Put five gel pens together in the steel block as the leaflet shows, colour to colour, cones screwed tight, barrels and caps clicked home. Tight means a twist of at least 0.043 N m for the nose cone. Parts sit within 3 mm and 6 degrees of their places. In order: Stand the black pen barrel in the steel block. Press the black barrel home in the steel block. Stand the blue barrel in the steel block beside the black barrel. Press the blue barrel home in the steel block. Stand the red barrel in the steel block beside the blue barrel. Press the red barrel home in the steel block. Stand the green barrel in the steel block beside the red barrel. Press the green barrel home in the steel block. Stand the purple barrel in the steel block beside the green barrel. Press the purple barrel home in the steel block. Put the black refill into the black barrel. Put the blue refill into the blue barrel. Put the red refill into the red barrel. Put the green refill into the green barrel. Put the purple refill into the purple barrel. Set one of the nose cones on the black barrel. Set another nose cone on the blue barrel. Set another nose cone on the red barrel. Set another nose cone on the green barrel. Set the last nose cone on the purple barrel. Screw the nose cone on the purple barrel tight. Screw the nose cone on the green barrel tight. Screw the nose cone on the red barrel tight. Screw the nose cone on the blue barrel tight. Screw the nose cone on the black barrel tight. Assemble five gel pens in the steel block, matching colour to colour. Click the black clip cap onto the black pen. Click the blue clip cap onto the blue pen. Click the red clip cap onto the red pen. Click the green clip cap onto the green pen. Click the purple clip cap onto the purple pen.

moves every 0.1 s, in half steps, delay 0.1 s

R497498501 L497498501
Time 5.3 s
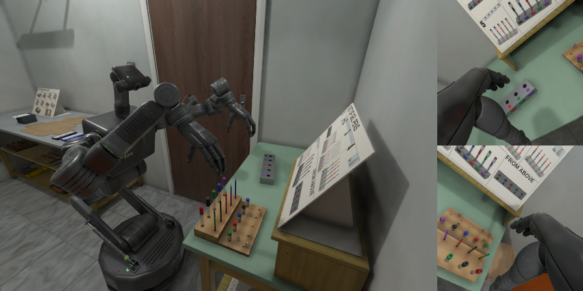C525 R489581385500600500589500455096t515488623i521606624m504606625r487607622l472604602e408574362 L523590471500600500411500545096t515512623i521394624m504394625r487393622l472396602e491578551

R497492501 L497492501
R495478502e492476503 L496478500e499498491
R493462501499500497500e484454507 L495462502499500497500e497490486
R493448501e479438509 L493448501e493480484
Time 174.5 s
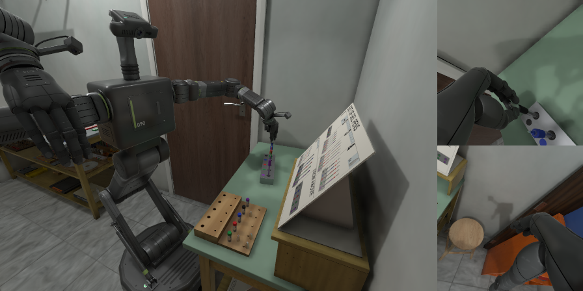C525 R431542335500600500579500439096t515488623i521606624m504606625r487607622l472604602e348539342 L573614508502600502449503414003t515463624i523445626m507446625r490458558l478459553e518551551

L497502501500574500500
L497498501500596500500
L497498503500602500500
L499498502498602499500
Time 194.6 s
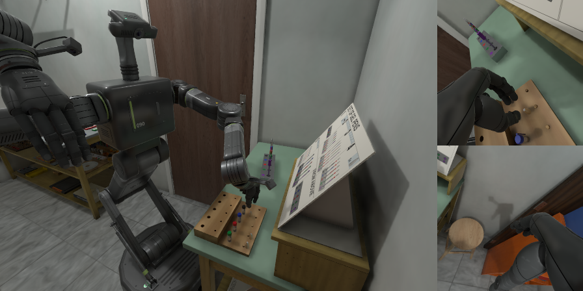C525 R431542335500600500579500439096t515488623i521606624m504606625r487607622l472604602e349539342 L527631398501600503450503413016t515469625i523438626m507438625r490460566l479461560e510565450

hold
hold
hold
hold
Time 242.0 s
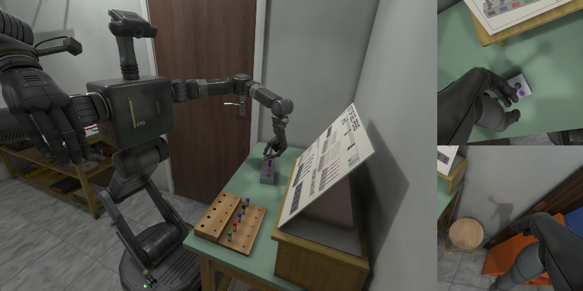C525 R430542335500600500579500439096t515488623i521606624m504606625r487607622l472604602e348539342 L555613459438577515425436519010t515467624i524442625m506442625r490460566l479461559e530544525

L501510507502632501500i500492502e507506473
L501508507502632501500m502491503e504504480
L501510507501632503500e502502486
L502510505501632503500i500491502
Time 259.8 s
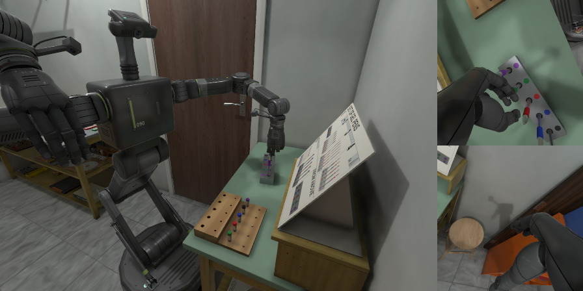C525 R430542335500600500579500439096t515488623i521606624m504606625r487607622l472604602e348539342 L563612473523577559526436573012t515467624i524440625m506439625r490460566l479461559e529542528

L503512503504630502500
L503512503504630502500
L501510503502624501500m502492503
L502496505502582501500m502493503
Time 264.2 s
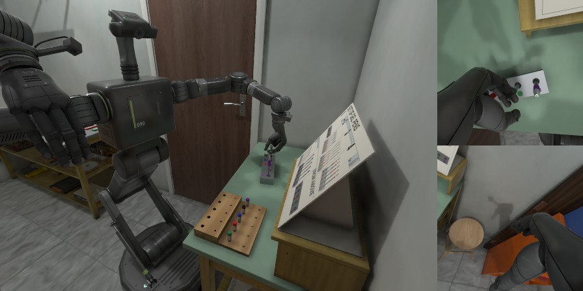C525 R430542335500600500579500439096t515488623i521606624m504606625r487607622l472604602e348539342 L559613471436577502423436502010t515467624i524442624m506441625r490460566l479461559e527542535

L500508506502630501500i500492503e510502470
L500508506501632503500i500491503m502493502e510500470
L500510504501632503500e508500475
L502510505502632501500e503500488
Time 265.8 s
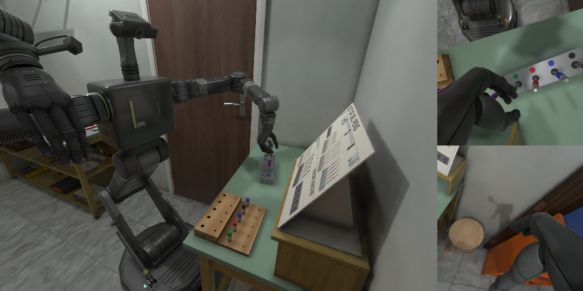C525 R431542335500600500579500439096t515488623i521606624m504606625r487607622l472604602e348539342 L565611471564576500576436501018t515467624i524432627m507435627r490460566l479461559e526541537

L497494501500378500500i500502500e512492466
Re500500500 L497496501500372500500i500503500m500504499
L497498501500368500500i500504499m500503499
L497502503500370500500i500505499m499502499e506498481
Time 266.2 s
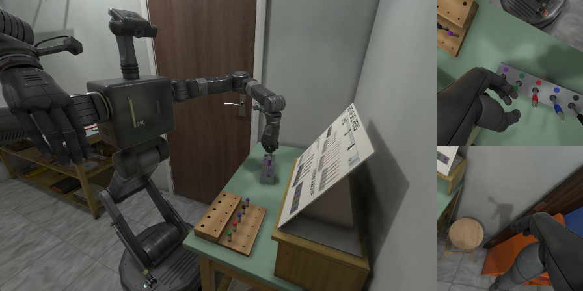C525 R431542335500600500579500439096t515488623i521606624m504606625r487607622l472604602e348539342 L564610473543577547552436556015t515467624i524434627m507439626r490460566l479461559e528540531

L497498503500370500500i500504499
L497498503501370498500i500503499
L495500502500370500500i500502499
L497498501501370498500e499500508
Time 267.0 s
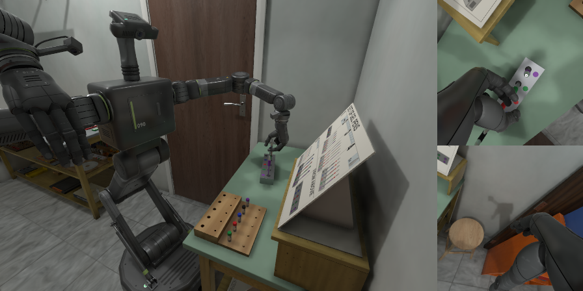C525 R431542335500600500579500439096t515488623i521606624m504606625r487607622l472604602e349540342 L559610473444576532434435538012t515467624i524440625m506440626r490460566l479461559e528541531

L499498497501372498500
L497500497500370500500e484500539
L501498498500370500500
L501498498500370500500
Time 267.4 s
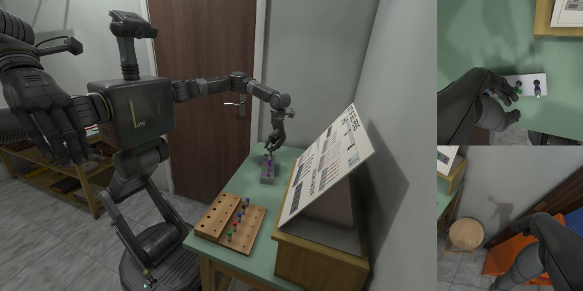C525 R431542335500600500579500439096t515488623i521606624m504606625r487607622l472604602e348539342 L558610470440577477429436473012t515467624i524440625m506440626r490460566l479461559e526541538

L501498498500370500500
Re502500501 L502498496499368502500e489496521
L503500499499370502500
L503500499500378500500
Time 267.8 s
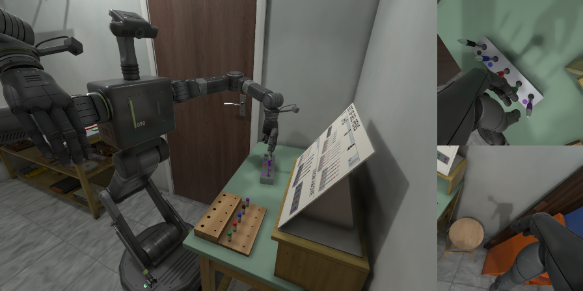C525 R431542335500600500579500439096t515488623i521606624m504606625r487607622l472604602e348539342 L560610468481576438477435427012t515467624i524440625m506440626r490460566l479461559e523541544

L502498501500420500500
L503498499500466500500
hold
hold
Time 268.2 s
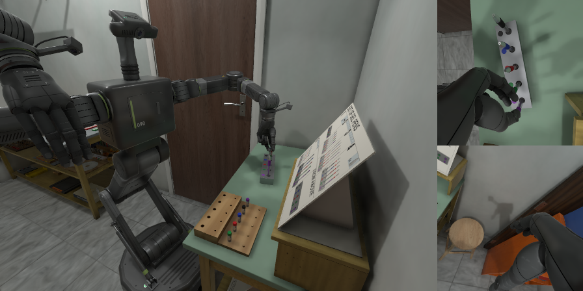C525 R431542335500600500579500439096t515488623i521606624m504606625r487607622l472604602e348539342 L562609468511576436512435425012t515467624i524440625m506440625r490460566l479461559e522541545

hold
L500516500
L500532500500508500500
L499528502500550500500m500499500
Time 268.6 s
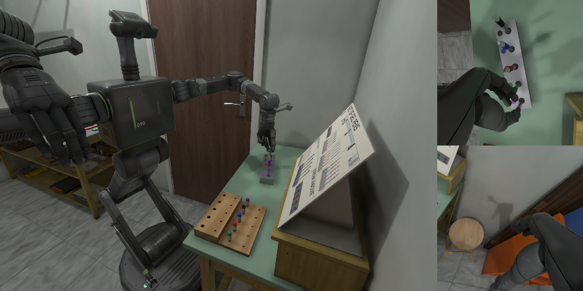C525 R430542335500600500579500439096t515488623i521606624m504606625r487607622l472604602e348539342 L562612468510576436511435424010t515467624i524441625m506442625r490460566l479461559e522542544

L499514502500596500500e505500493
L498508504500622500500i500497501m501495502e508494486
L497506503500630500500i500496502m501493503
L497506503502632501500i500495502
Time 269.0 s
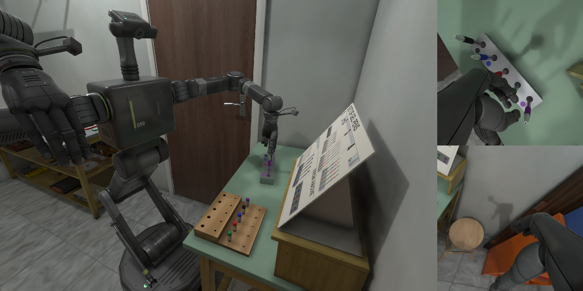C525 R430542335500600500579500439096t515488623i521606624m504606625r487607622l472604602e348540342 L560613468465576446457435437008t515467624i524443624m506444623r490460566l479461559e523541542

L497506503502632501500m501492503
L498508504502632501500i500495502m501492503
L498508504500630500500i500494502m501491503e514498465
L498508506500632500500m501491503
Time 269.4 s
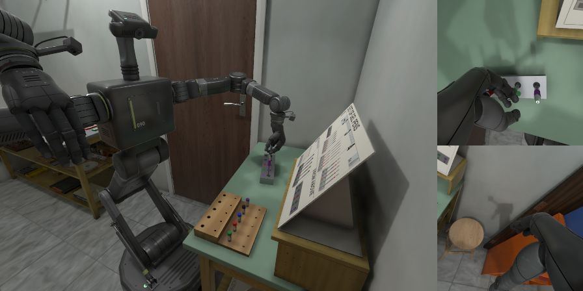C525 R430542335500600500579500439096t515488623i521606624m504606625r487607622l472604602e348539342 L559613470437577488425436485009t515467624i524442625m506443624r490460566l479461559e526542537

L500508506500632500500i500493501m501490504
L500508506502632501500
L500508504502630501500i500493501m502491504e510500470
L502508505502632501500m502491503e508500475
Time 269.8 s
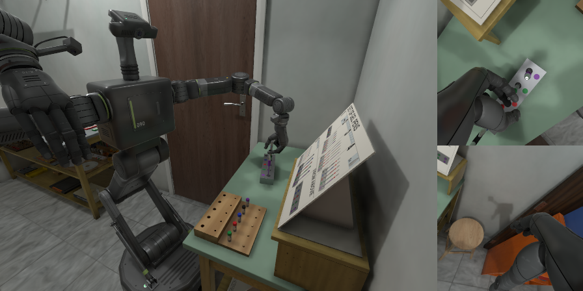C525 R430542335500600500579500439096t515488623i521606624m504606625r487607622l472604602e348539342 L559613473456577546446436555011t515467624i524441625m506441625r490460566l479461559e529542529

L502508505501632503500e504498484
L502510505501632503500e503504493
L502510505502632501500e498500504
L502510505502632501500i499494502e498504510
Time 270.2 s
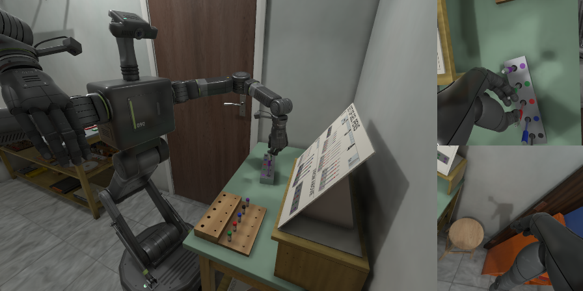C525 R430542335500600500579500439096t515488623i521606624m504606625r487607622l472604602e348540342 L562613473502577564501436577011t515467624i524441625m506440625r490460566l479461559e529541527

Re497494501 L502508505502632501500e495500517
L503510503502632501500e494504521
L503508503502632501500e491502529
L502510501502630501500e490506530
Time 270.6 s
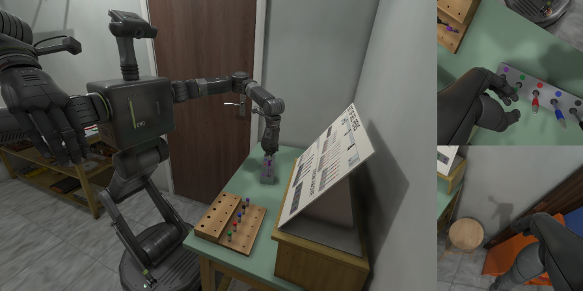C525 R430542335500600500579500439096t515488623i521606624m504606625r487607622l472604602e348539342 L564613472552577538560436547012t515467624i524440626m506439626r490460566l479461559e528541530

L501508503502622501500e489506532
L503492503502582501500m502494502
L503478503502528501500
L502478501502458501500i499496500
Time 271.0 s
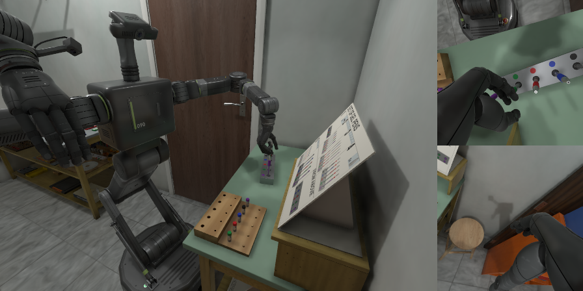C525 R430542335500600500579500439096t515488623i521606624m504606625r487607622l472604602e349540342 L565612471564577498576436498016t515467624i524436627m507436627r490460566l479461559e526542536

L499488502500406500500i500500499m501499500
L497496501500378500500i500501499m500502499e512492466
L498498504500370500500i500501499m500504499
L497498501500370500500i500502500m499505499
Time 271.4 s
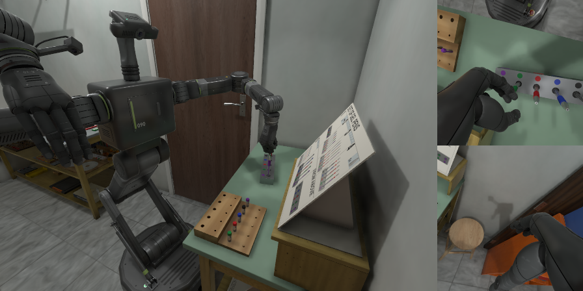C525 R431542335500600500579500439096t515488623i521606624m504606625r487607622l472604602e349540342 L564609473553577536563436544017t515467624i523436626m508434627r490460566l479461559e528541533

L497502503500370500500i500503500m499505499e506498481
L497498501500370500500m499503499
L497498503500370500500i500502500
L496498500500370500500e498498504
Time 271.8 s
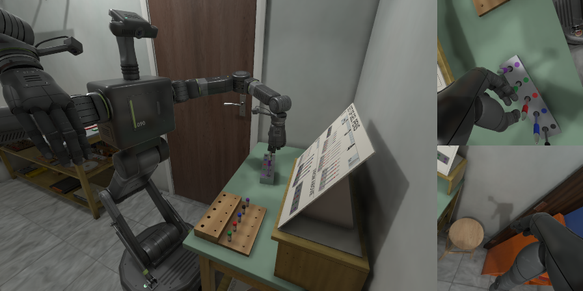C525 R431542335500600500579500439096t515488623i521606624m504606625r487607622l472604602e348539342 L562610474497577564497436576012t515467624i523439626m507439626r490460566l479461559e529540528

L497498501500370500500
L498498499500370500500
L496500500500372500500
L498500499501370498500e490496530
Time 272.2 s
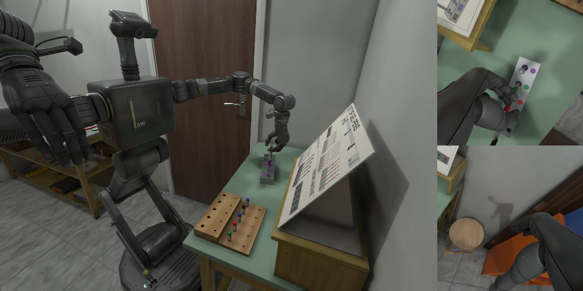C525 R431542335500600500579500439096t515488623i521606624m504606625r487607622l472604602e348539342 L559610473452576544444435552012t515467624i523440626m507440626r490460566l479461559e529541529

L498498499500370500500
L499496497500370500500
L499498497500368500500
L500498496500370500500e486498535
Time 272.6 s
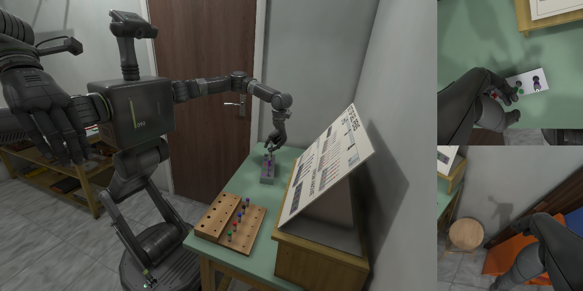C525 R431542335500600500579500439096t515488623i521606624m504606625r487607622l472604602e348539342 L558610471436577491424436489012t515467624i523440626m507440626r490460566l479461559e526541536

L501498498500370500500
L501498498499370502500
Re500502500 L503500499499370502500e489498521
L503500499499370502500
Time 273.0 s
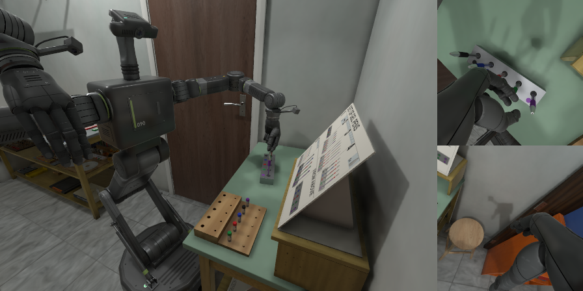C525 R431542335500600500579500439096t515488623i521606624m504606625r487607622l472604602e348539342 L560610468468576444461435434012t515467624i523440626m507440626r490460566l479461559e523541543

L503498499502378501500
L503498499502420501500
L503500499500466500500
L500500500
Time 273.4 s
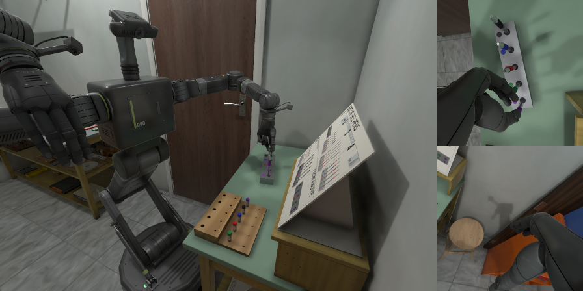C525 R431542335500600500579500439096t515488623i521606624m504606625r487607622l472604602e348539342 L562609468510577437511436424012t515467624i523440626m507440626r490460566l479461559e522541544

hold
hold
hold
L500516500
L500530500500508500500
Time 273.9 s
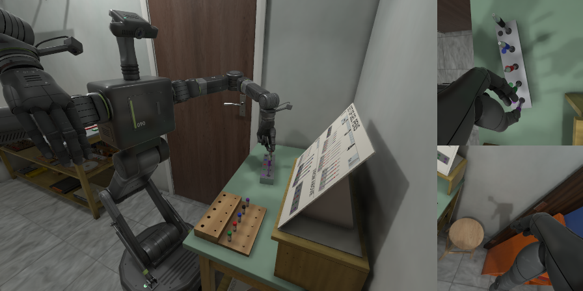C525 R431542335500600500579500439096t515488623i521606624m504606625r487607622l472604602e348539342 L562610468511576436512435425012t515467624i523440626m507440625r490460566l479461559e522541544

L499528502500550500500e504504495
L499514502500596500500e502502494
L499508502502622501500i501497501e508498486
L499506502502630501500i501496501m501494502e512498477
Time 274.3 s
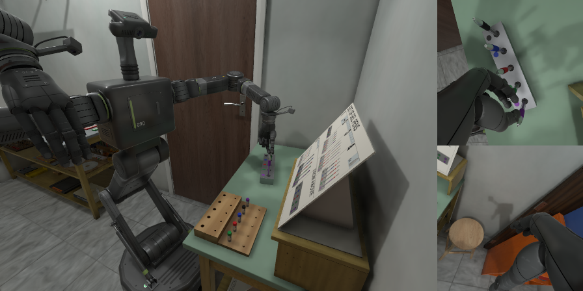C525 R430542335500600500579500439096t515488623i521606624m504606625r487607622l472604602e348539342 L561613468491576436488435425008t515467624i523443625m506444624r490460566l479461559e522541544

L499506502500632500500i500495501
L497506503500632500500m501493503
L498506504500632500500i500494501m501492503
L498506506500632500500e514498465
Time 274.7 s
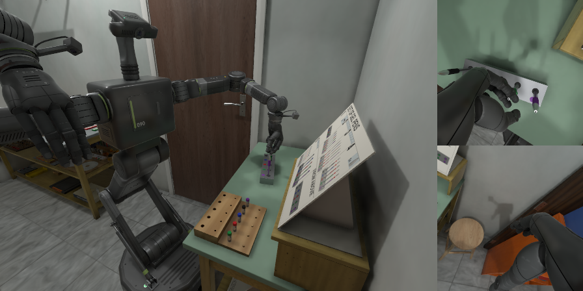C525 R430542335500600500579500439096t515488623i521606624m504606625r487607622l472604602e348539342 L559613470442577473430436469009t515467624i524442625m506443624r490460566l479461559e526542537

L498506504500632500500i500494501m501492503
L498506504500632500500m501492503
L500508504502632501500m501492503
L502508505502632501500i500495502e510502470
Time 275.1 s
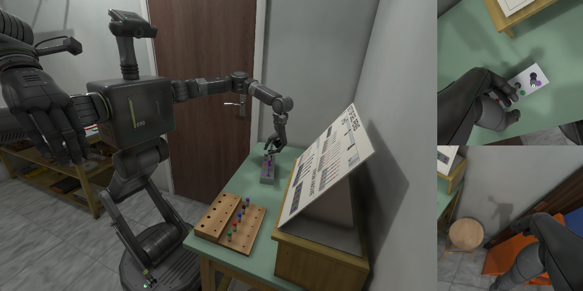C525 R430542335500600500579500439096t515488623i521606624m504606625r487607622l472604602e348539342 L559613472443577529432436535011t515467624i524440625m506441625r490460566l479461559e528542530

L502508505502632501500m501492503e508500475
L500508504500632500500i500494502e503496488
L500508504500632500500m501492503
L502508505502632501500
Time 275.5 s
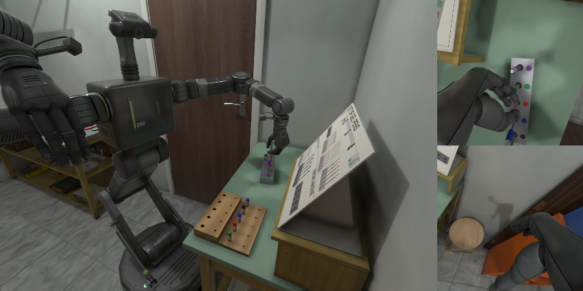C525 R430542335500600500579500439096t515488623i521606624m504606625r487607622l472604602e348539342 L561613474481577561476436573011t515467624i524440625m506441625r490460566l479461559e529541527

L503508503502632501500m502492502
L503508503502632501500e497500514
L503508503502632501500i499496501m502493502e495496517
L502508501502632501500
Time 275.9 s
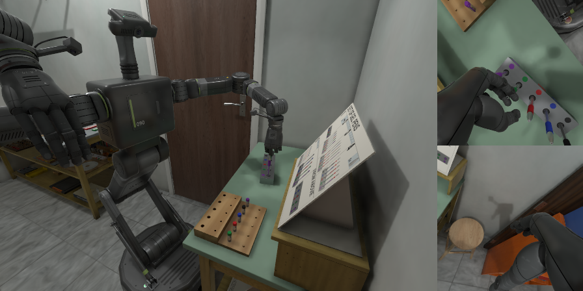C525 R430542335500600500579500439096t515488623i521606624m504606625r487607622l472604602e348539342 L564613473542577549548436560012t515467624i524439626m506440625r490460566l479461559e528541530

L501508503502632501500
L502504501502624501500
L501482503502582501500i499497501
L501462503i499498500
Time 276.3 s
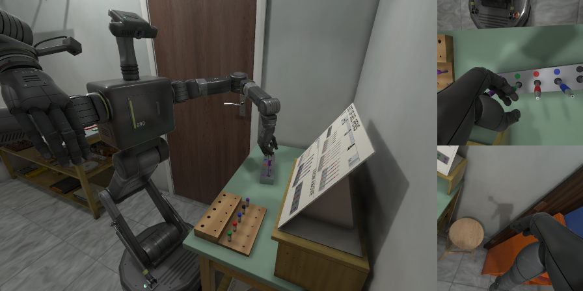C525 R430542335500600500579500439096t515488623i521606624m504606625r487607622l472604602e348539342 L565613471564577507576436509013t515467624i524438626m506439626r490460566l479461559e527542535

L500464500501508498500m501497500
Li500502499m500501499
Li501503499m499505498
Lm499506498
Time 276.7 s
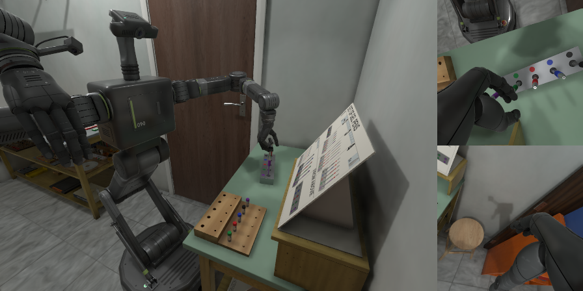C525 R431542335500600500579500439096t515488623i521606624m504606625r487607622l472604602e348539342 L565608471565576497576435497016t515467624i523437626m508434627r490460566l479461559e526541537

Lm499505499
L501496503500474500500i500501500e504492491
L500494504500430500500
L500490504500394500500
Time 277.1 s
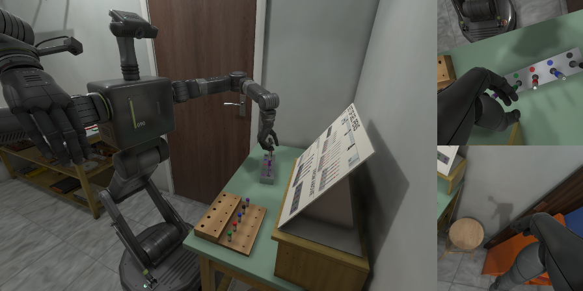C525 R431542335500600500579500439096t515488623i521606624m504606625r487607622l472604602e348539342 L565608471565576500576435501012t515467624i524439625m506440625r490460566l479461559e526541537

L500492506499382502500e511490472
L501492509500378500500
L500492511500378500500
L499492513500380500500
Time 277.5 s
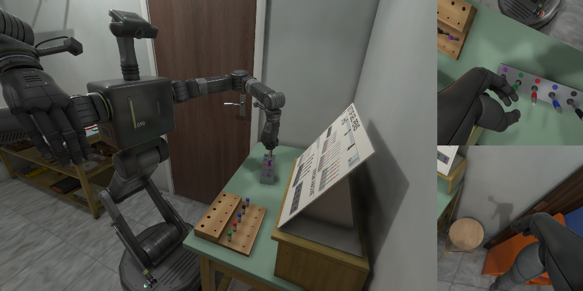C525 R431542335500600500579500439096t515488623i521606624m504606625r487607622l472604602e348539342 L564606474546577545555436554012t515467624i524440625m506440625r490460566l479461559e528539531

L501492513500378500500e502496496
L500492515500378500500e499494502
L500492515500378500500e498496510
L500496515500378500500e495500517
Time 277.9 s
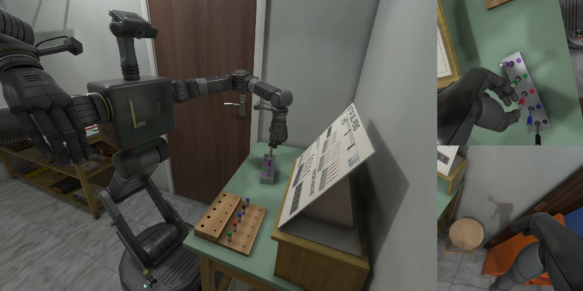C525 R431542335500600500579500439096t515488623i521606624m504606625r487607622l472604602e348539342 L562605478490576564489436576012t515467624i524440625m506440625r490460566l479461559e528538531

L503496514501380498500e493502523
L503496514501380498500e488500525
L503496514500378500500e486502533
L501498513500378500500e484504539
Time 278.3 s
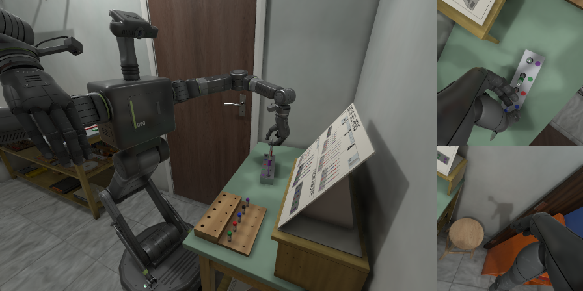C525 R431542335500600500579500439096t515488623i521606624m504606625r487607622l472604602e348539342 L561604479450576541441436549012t515467624i524440625m506440625r490460566l479461559e527538534

L501500513500378500500e482504540
L504500512500378500500
L504502510500378500500
L505502509500378500500
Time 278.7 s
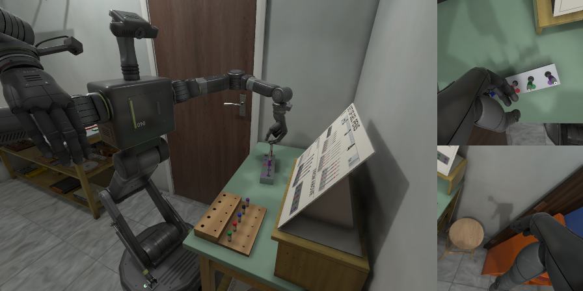C525 R431542335500600500579500439096t515488623i521606624m504606625r487607622l472604602e348539342 L561604480436576490424436489012t515467624i524440625m506440625r490460566l479461559e523539542

L503504508500380500500
L503504508500378500500e480504528
L504506506499376502500
L505504504499378502500
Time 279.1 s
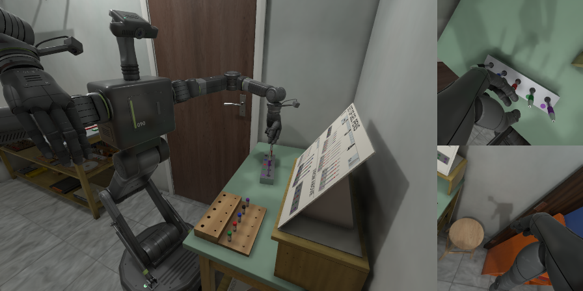C525 R431542335500600500579500439096t515488623i521606624m504606625r487607622l472604602e348539342 L563605480465577446457436436012t515467624i524440625m506440625r490460566l479461559e519541550

L503506503501378503500
L502504501500404500500
L502502501500446500500
L502500501
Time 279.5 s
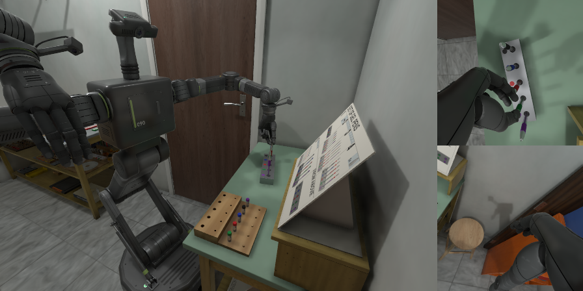C525 R431542335500600500579500439096t515488623i521606624m504606625r487607622l472604602e348539342 L565606480513576437515436425012t515467624i524440625m506440625r490460566l479461559e517542552

hold
hold
hold
Re499500502 L501512498e502494496
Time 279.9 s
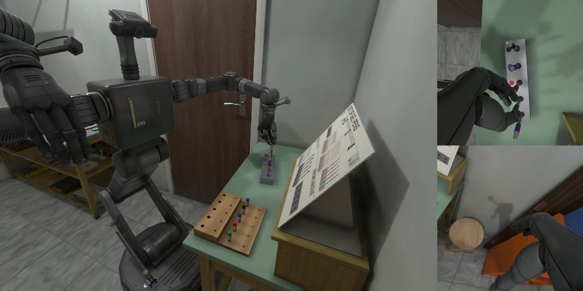C525 R431542335500600500579500439096t515488623i521606624m504606625r487607622l472604602e348539342 L566607480518576438521435427012t515467624i524440625m506440625r490460566l479461559e517542552

L501526498
L502536501
L499536502500508500500
L499524502500550500500
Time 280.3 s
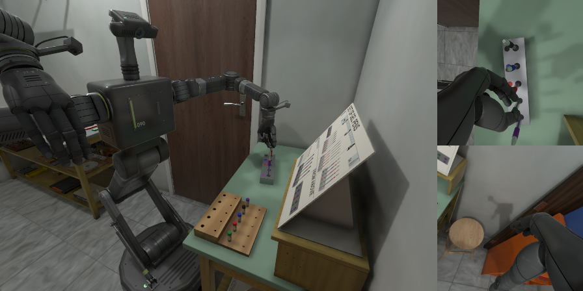C525 R431542335500600500579500439096t515488623i521606624m504606625r487607622l472604602e348539342 L566612480517576438521435427011t515467624i524441625m506441625r490460566l479461559e518542552

L497514503502596501500
L498510504502624501500i500495502m501495502
L497508501500630500500m501493503e513496484
L499508502500630500500i500493502m501492503e515494474
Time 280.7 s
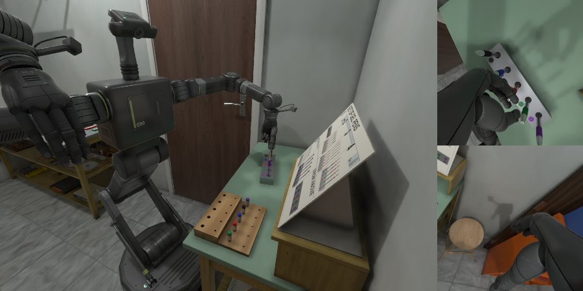C525 R430542335500600500579500439096t515488623i521606624m504606625r487607622l472604602e348539342 L564613481471576443465436432007t515467624i523444624m506445623r490460566l479461559e519543550

L497508503500632500500i501492502m501491503e519494469
L498510504502632501500i501492502m501491503
L498510506502630501500i500492502m502490503
L498510506500632500500i500491502m502490504
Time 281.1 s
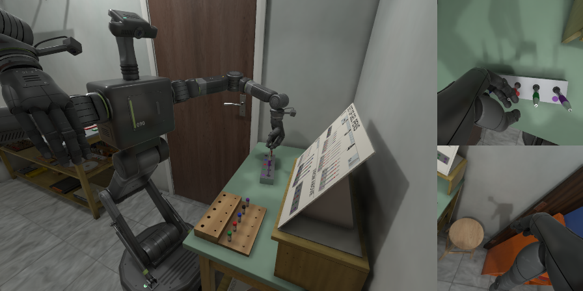C525 R430542335500600500579500439096t515488623i521606624m504606625r487607622l472604602e348539342 L562613482439577480427436476008t515467624i524443625m506443624r490460566l479461559e522542545

L498510506499632502500m502490504e519498464
L500510506502630501500i500490503
L500510506502632501500
L500510504502632501500m502491503
